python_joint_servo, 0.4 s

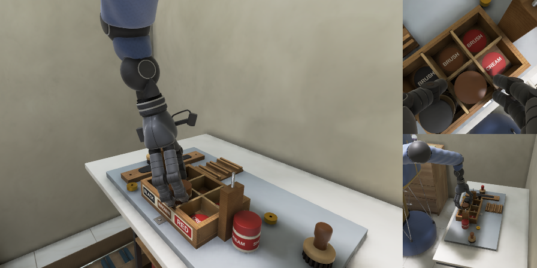R joints 117 26 -126 121 -69 -4 -51, 693 -162 97, 22 -18 -96, -63 -78 0, 77, tips 0 -50 177, 15 48 178, -15 51 178. Torso joints 535. Base. Camera 445 -565 376, 58 75 -31, 80 -60 3
arm.servo_j([2.045, 0.460, -2.194, 2.116, -1.207, -0.067, -0.898])
arm.gripper.move(0.077)
arm.move_thumb(0.000, -0.050, 0.177)
arm.move_index(0.015, 0.048, 0.178)
arm.move_middle(-0.015, 0.051, 0.178)
torso.move(0.535)
base.move(0.000, 0.000, 0.000)

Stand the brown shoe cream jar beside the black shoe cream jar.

arm.servo_j([2.074, 0.471, -2.177, 2.123, -1.224, -0.036, -0.905])
arm.gripper.move(0.076)
arm.move_thumb(0.000, -0.050, 0.176)
arm.move_index(0.015, 0.049, 0.178)
arm.move_middle(-0.015, 0.048, 0.178)
